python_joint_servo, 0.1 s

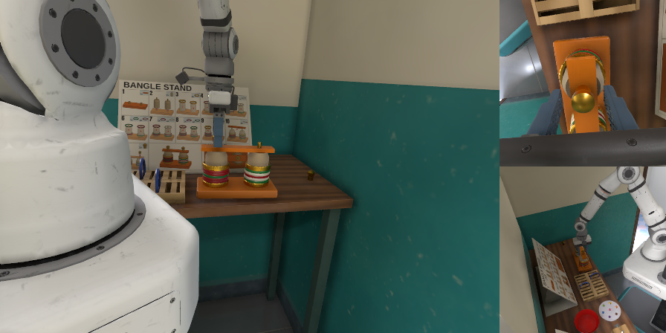R joints -35 28 119 0 34 67, 431 262 146, 0 0 -100, 52 85 0, 46. Torso joints 489. Base. Camera 44 -290 302, 64 70 -32, 75 -66 7
arm.servo_j([-0.615, 0.481, 2.075, -0.006, 0.588, 1.171])
arm.gripper.move(0.046)
torso.move(0.489)
base.move(0.000, 0.000, 0.000)

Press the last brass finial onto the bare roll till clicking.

arm.servo_j([-0.612, 0.449, 2.064, -0.005, 0.630, 1.168])
